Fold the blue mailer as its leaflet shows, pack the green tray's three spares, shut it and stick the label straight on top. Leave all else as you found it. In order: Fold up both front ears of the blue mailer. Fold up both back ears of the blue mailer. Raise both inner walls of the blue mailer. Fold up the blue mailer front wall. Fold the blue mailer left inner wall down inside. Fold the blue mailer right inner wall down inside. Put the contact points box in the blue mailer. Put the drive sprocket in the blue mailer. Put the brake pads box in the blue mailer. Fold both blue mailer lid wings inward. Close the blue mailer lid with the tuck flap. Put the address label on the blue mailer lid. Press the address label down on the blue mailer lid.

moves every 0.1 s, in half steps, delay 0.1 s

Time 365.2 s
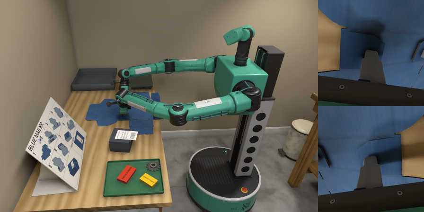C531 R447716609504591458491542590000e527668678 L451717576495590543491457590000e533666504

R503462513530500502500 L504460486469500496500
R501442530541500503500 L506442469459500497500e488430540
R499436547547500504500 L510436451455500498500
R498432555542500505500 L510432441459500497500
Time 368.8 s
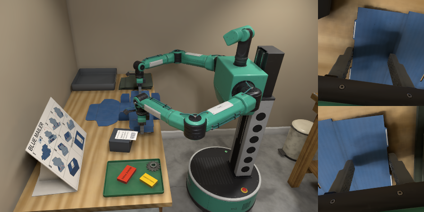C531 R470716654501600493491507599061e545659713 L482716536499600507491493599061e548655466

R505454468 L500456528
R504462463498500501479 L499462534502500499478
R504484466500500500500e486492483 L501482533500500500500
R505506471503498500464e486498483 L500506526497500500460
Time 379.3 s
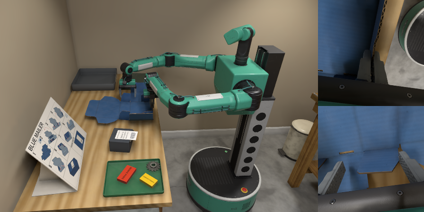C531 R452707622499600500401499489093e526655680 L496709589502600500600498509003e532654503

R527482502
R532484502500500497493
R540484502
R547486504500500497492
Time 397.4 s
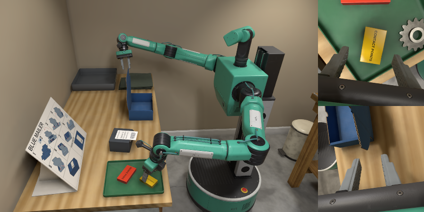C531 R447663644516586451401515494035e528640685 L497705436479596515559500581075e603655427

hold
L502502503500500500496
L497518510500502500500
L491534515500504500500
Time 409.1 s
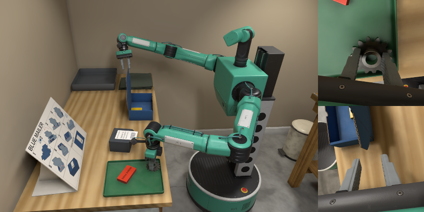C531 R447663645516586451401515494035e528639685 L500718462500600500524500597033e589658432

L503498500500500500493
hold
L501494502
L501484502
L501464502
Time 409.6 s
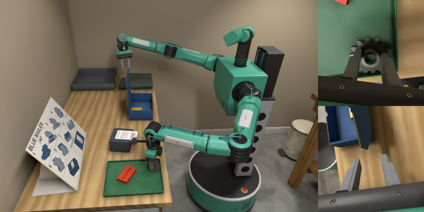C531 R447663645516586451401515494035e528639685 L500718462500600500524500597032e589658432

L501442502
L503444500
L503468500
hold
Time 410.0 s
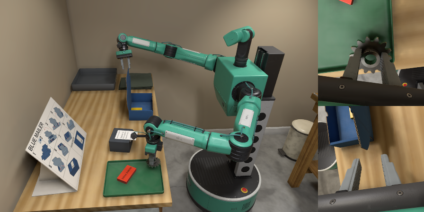C531 R447663645516586451401515494035e528639685 L500708462500600500524500597032e589655432

L501498502
hold
L500472516500498500500
L497432541500496500500e472478512
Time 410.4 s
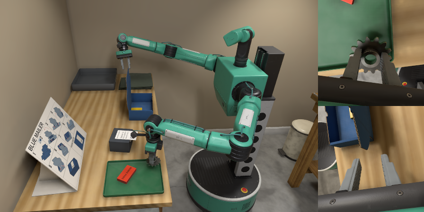C531 R447663644516586451401515494035e528639685 L500707462500600500524500597032e588655432

L491412569500492500500e462470520
L489422588500490500500e450476527
L485450604500492500500e439484536
L484476615500492500500e436490541
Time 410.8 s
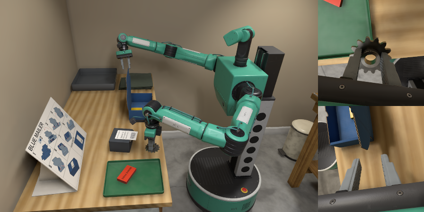C531 R447663645516586451401515494035e528639685 L498693474500600500519500598032e582650435

L482492619500492500500
L483496621500492500500
L483498621503492500500
L483498621501492502500
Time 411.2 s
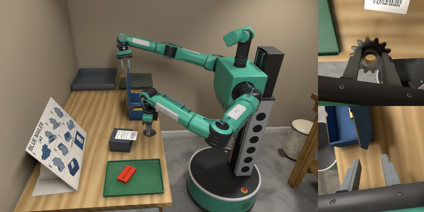C531 R447663645516586451401515494035e528639685 L493691502500600499512500599032e565649447

L485496619500492500500e431496568
Re497498492 L483496621500490500500e433492576
L482498619501490502500e437494578
L484500618501492502500e439500584
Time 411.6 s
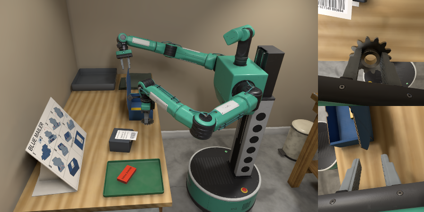C531 R447663645516586451401515494035e528640685 L489691528500600500505500600032e551648462

L485496619500492500500e443500589
L489504618500492500500e447502594
L492512619501494502500e454502593
L494514617501494502500
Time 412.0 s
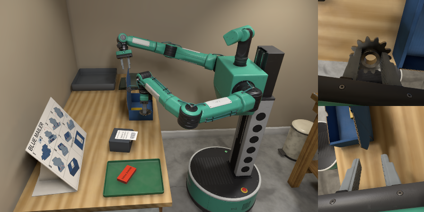C531 R447663645516586451401515494035e528639685 L485692554500600500499500600032e539648481

L496526611500494500500
L498546597500494500500
L499574567
L501600530501498502500e496552524
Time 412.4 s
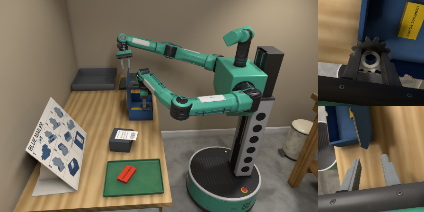C531 R447663645516586451401515494035e528639685 L484698574501600499495501600032e534651496

L501594502e501546504
L502560493
L502528496
L502512499
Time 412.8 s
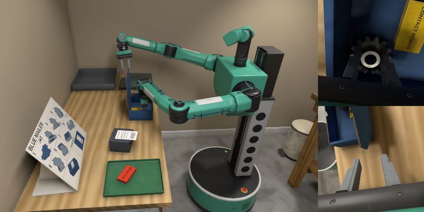C531 R447663645516586451401515494035e528639685 L484716578500600500494500600032e533659499

L503508498500500500510
L503504498500500500507
hold
hold
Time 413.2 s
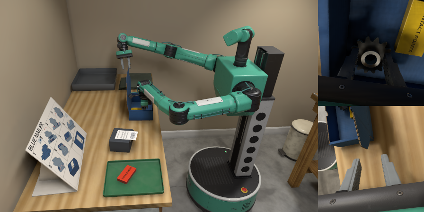C531 R447663645516586451401515494035e528639685 L484718578500600500494500600039e533660499

L503492498
L503470498
L502436499
L502402499
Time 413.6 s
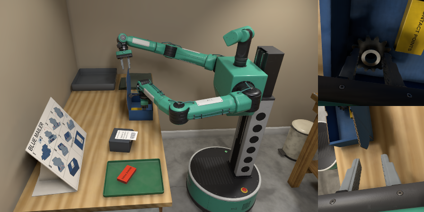C531 R447663645516586451401515494035e528639685 L484716578500600500494500600039e533659499

Re497500490 L504388486500498500503e501444494
L505398465500492500500e505448478
L505430432500482500504e516464449
L506470401500474500500
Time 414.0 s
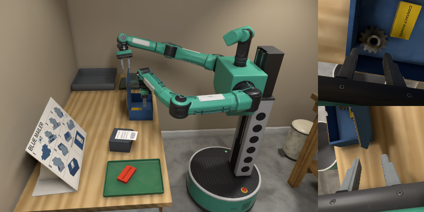C531 R447663645516586451401515494035e528639685 L484693574500600500490500600047e535647493

L507498380502470499504
L504502377502468499500
L499504380500470500504
L491504382500472500500e538500432
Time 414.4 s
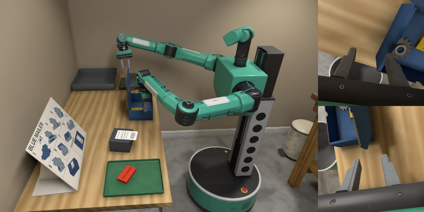C531 R447663645516586451401515494035e528639685 L485692549500600501468500595055e543649473

L485502382500472500504
L481500380500472500500
L482502381500472500504
L481504380500472500500
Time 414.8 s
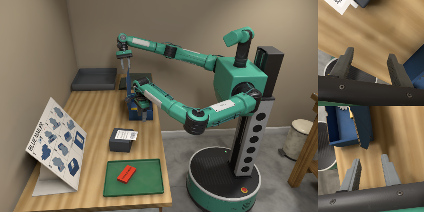C531 R447663645516586451401515494035e528640685 L481692524500600501450499586063e552649460

L482504381500472500504e530500461
L481502383498472501500
L481502383498472501504
L482506384499474498500
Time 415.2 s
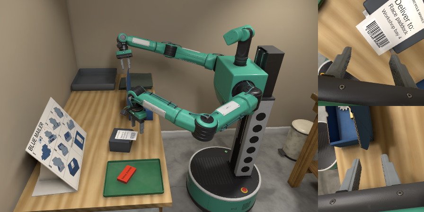C531 R447663644516586451401515494035e529638685 L478693501500600501434499575066e558649453

L482506384500474500504
Re497500487 L482514384498472501500e513502487
L483524386498472501504e507506492
L483530388500474500500e502512499
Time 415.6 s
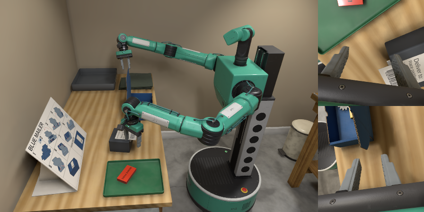C531 R447663645516586451401515494035e529639685 L473697473500600500419500559079e564651448

L481538390500474500504e497514505
L481542390498474501500e484514512
L487530416498480501500e486510514
L494514461
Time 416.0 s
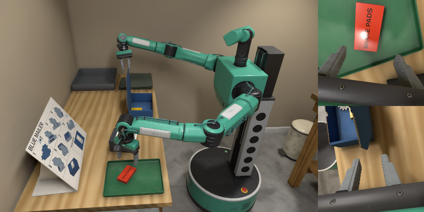C531 R447663644516586451401515494035e529639685 L469705449500600501409500542082e563653449

hold
hold
L502496503
hold
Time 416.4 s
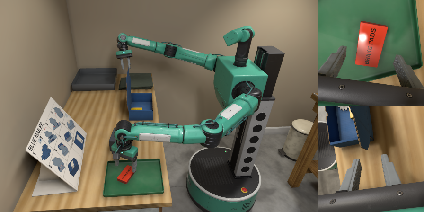C531 R447663645516586451401515494035e529639685 L469706447500600500409500541082e563653449

hold
hold
L503496500
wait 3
L504518505500502500496
L505538506500504500500
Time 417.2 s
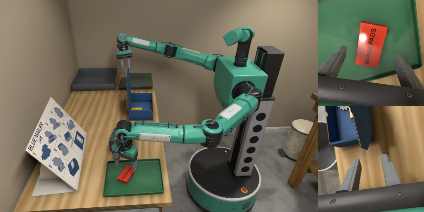C531 R447663645516586451401515494035e529639685 L469706446500600500409500541082e563654449

L504548505
L501544502
L501534502
L503522500500500500497
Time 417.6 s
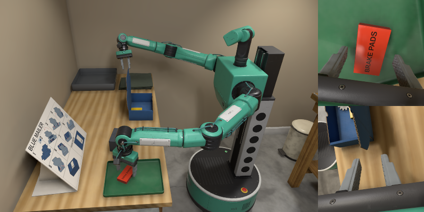C531 R447663644516586451401515494035e529639685 L469716447500600500409500542078e563658449

L503508500500500500497
L503500500498500501497
hold
L501498502500500500497
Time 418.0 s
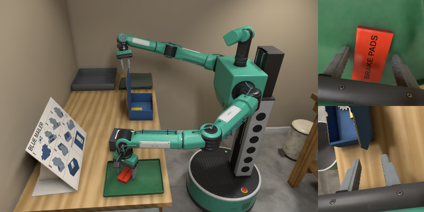C531 R447663645516586451401515494035e529639685 L469718447500600500409500542072e563659449

L501498502
L501498502500500500497
hold
L504496502500500500497
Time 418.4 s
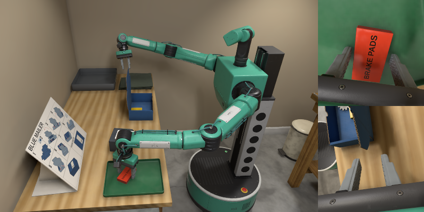C531 R447663645516586451401515494035e529639685 L469718447500600500409500542066e563659449

hold
L503496500500500500497
hold
L501498502500500500497
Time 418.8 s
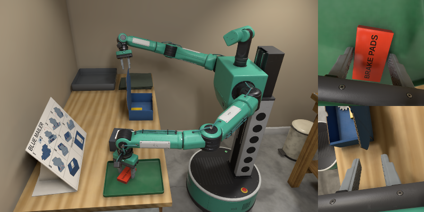C531 R447663645516586451401515494035e529639685 L469718447500600500409500542060e563659449

hold
L501498502500500500497
hold
L503498500498500501497
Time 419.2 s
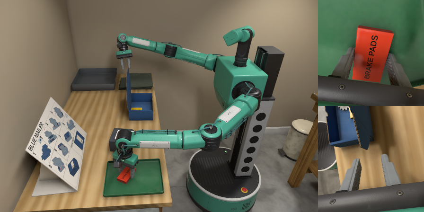C531 R447663645516586451401515494035e529639685 L469718447500600500409500542054e563659449

hold
L504498502500500500497
hold
L501496502501500502497
L501488502501500502497
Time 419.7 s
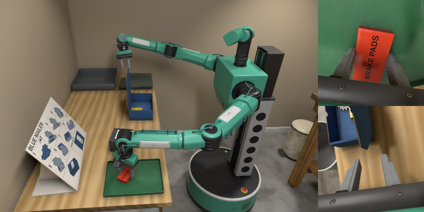C531 R447663645516586451401515494035e529639685 L469718447500600500409500542052e563659449

L503474500500500500497
L503452500500500500497
L504438502500500500497
L504456502500500500497
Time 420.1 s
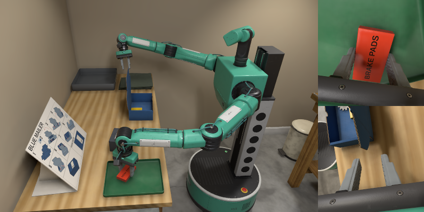C531 R447663644516586451401515494035e529639685 L469712447500600500409500542052e563656449

L502480503500500500497
L501496502500500500497
L501498502500500500497
L503496500500500500497
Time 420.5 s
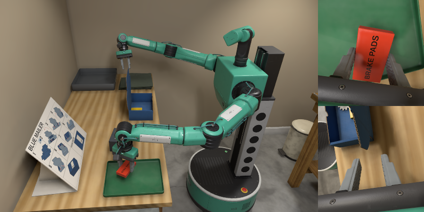C531 R447663645516586451401515494035e529639685 L469708447500600500409500542052e563655449

L504496502500500500497e492494506
L503496500500500500497
L501496502498500501497
L504474518500508500497
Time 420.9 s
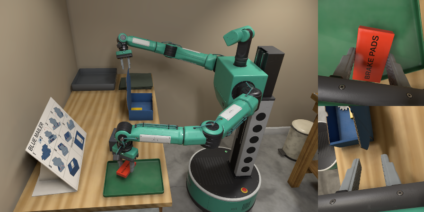C531 R447663645516586451401515494035e529639685 L469708447500600500409500542052e563654449

L510432545500520500497
L513410574500528500497
L516422594500530500497
L517450609500530500497e489482512
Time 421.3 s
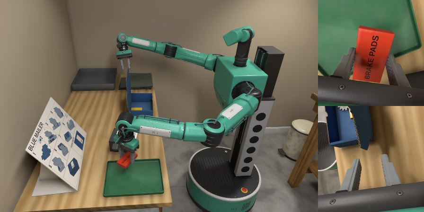C531 R447663644516586451401515494035e529639685 L470697455500600500415500553052e564650448

L519476617500530500497e487488513
L522492623500530500497e481500518
L521498626500528500497e476504524
L521500626500528500497e466504532
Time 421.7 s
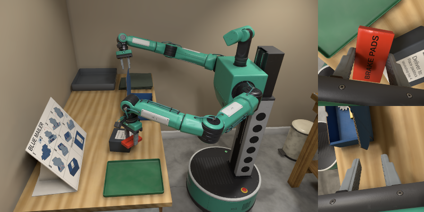C531 R447663645516586451401515494035e529639685 L474691483500600500431500572052e561648451

Re497504490 L518498626502530499497e466502537
L521498626502530499497e462498543
Re494504487 L522500623500528500497
L520494625500528500500e459504551
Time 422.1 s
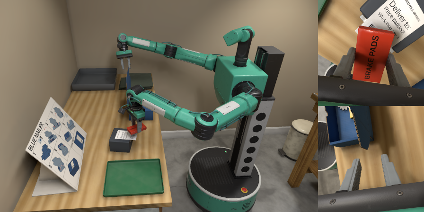C531 R447664645516586451401515494035e528640685 L477692506500600500446500584052e556648456

L522494623500528500500e456508558
L522502623500528500500e456508563
Re493508485 L515498621500528500500e458500572
L509498623502524499500e454498583
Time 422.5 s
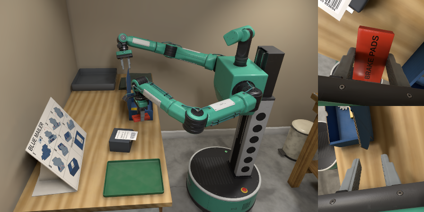C531 R447663645516586451401515494035e528639685 L481691537500600500467500594052e545648471

L499504624500518500500e454502593
L490504623501514502500e456500599
L489506624501512502500e461502605
L490510623501510502500e466502611
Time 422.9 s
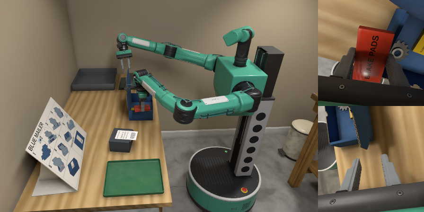C531 R447663645516586451401515494035e528639685 L480692563500600500480500598052e535647492

L487508622500510500500
L487504622500512500500
L489506621501512502500
L490518616501512502500
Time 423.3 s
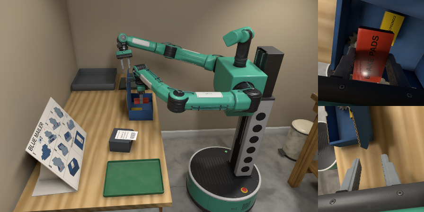C531 R447663645516586451401515494035e528640685 L477695590501600499488501599052e530648517

L490536603501510502500e501516617
L492566573501508502497e506530585
L496598534501504502497e507548541
L500600503501500502497
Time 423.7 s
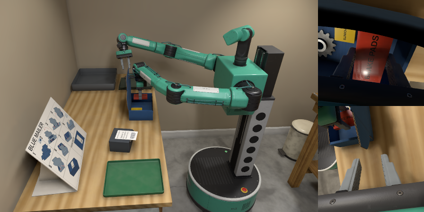C531 R447663645516586451401515494035e528640685 L475706610501600500495500600052e531654535

L499560493501498502497
L502528496501500502497
L503514498
L503508498500500500510
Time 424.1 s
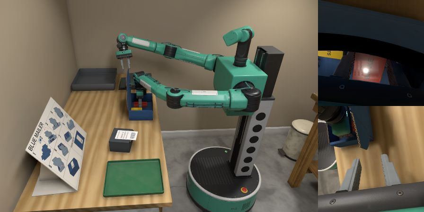C531 R447663645516586451401515494035e528640685 L475718610500600500495500600052e531659534

L502502496500500500507
hold
hold
L502486499
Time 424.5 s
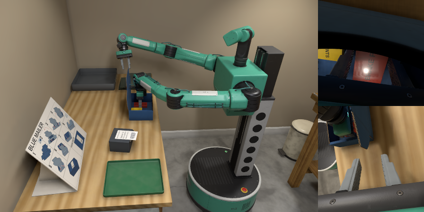C531 R447663645516586451401515494035e528640685 L475719609500600500495500600059e531660534

L502466499
L504444499
L504428499
L503420498
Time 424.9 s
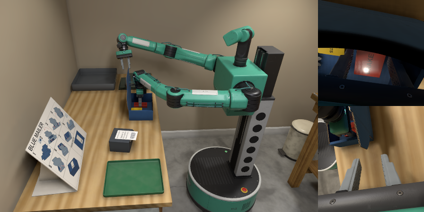C531 R447663645516586451401515494035e528640685 L475711610500600500495500600059e531655534

Re497500490 L503418498e500454510
L506430472504512502497
L511450430508536507497
L514464392512554508500
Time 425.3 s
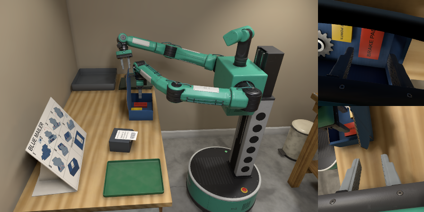C531 R447663645516585451401515494035e528640685 L475696606499600502502498600055e530648525

L518468381515562509497e509506354
L520470384515562509500e519504363
L520468387515562509497
L520468387515562509500
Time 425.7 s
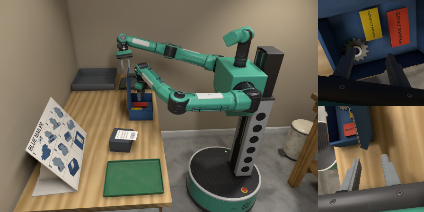C531 R447663645516586451401515494035e528639685 L479689582495599514545490589049e534648494

L522472386515562509497
L516468388516560510500
L508464389516560510497
L482458407517558509500e527502448
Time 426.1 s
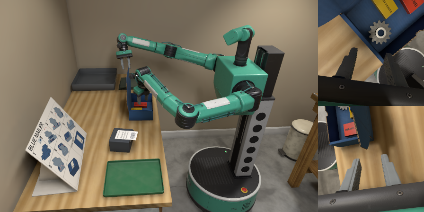C531 R447663645516586451401515494035e528639685 L482682558496596528580486559043e544652472

L444448440521550507497
L414442466522542505500
L400440477522538505496
L409458488519534505500
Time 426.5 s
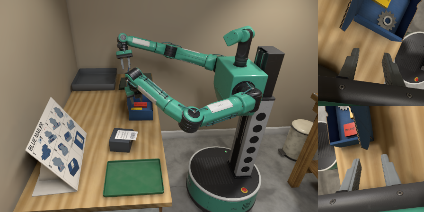C531 R447663645516586451401515494035e528640685 L471673546503591541594484529041e543651473

L427490504517530505500
L454510513511520504500
L480508511504508502500
hold
